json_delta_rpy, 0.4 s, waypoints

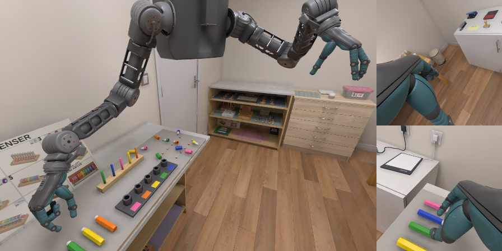R 290 -660 125, 30 20 -93, 55 -83 0, 16, tips 15 25 124, 15 69 125, 6 43 74, -10 40 66. L 543 168 477, 0 0 -100, -100 0 0, 96, tips 15 12 123, 21 -106 124, 4 -106 125, -13 -107 122. Base. Camera 751 -544 570, -75 50 -43, 56 83 -1

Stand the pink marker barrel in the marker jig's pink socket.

{"right": {"position": {"x": -18.7, "y": -30.5, "z": -26.8}, "rotation": {"roll": 0.6, "pitch": -1.1, "yaw": -3.7}, "thumb": {"thumb_x": -0.1, "thumb_y": 0.0, "thumb_z": 0.0}, "index": {"index_x": -0.6, "index_y": 0.1, "index_z": 0.1}, "middle": {"middle_x": -0.1, "middle_y": -0.2, "middle_z": -0.8}, "ring": {"ring_x": 0.0, "ring_y": 0.0, "ring_z": -0.7}}, "left": {"position": {"x": 0.1, "y": 0.0, "z": 0.1}}, "base": {"forward": -0.1, "left": 0.1, "turn_left": 0.0}}
